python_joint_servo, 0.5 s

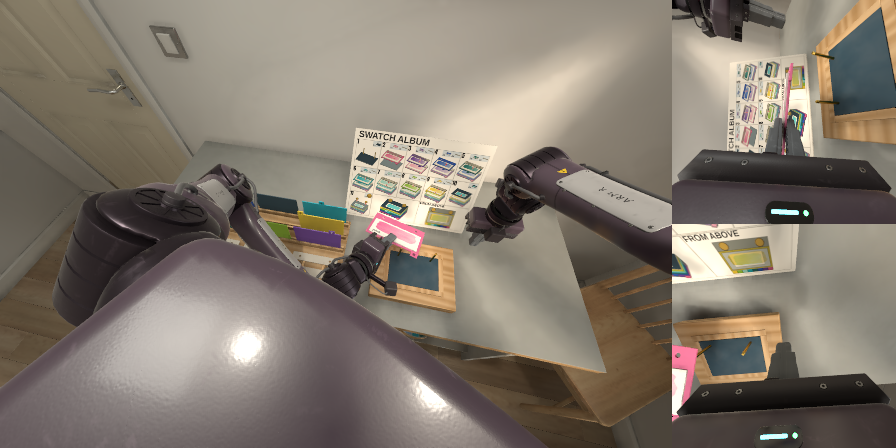R joints 92 1 -126 54 -61 21 121, 595 -59 153, 1 0 -100, 45 -89 0, 0. L joints 38 43 -114 114 82 -41 -54, 442 123 172, 94 -9 -34, -35 -5 -94, 5. Torso joints 856. Base. Head 39 58. Camera 111 44 752, 41 33 -85, 62 -78 0
right.servo_j([1.604, 0.024, -2.196, 0.934, -1.058, 0.373, 2.108])
right.gripper.move(0.000)
left.servo_j([0.663, 0.753, -1.995, 1.989, 1.428, -0.717, -0.942])
left.gripper.move(0.005)
torso.move(0.856)
base.move(0.000, 0.000, 0.000)
head.move(0.674, 1.014)

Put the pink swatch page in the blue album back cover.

right.servo_j([1.602, 0.020, -2.198, 0.926, -1.058, 0.377, 2.105])
left.servo_j([0.094, 0.238, -1.397, 1.635, 1.472, -0.377, -1.332])
left.gripper.move(0.000)
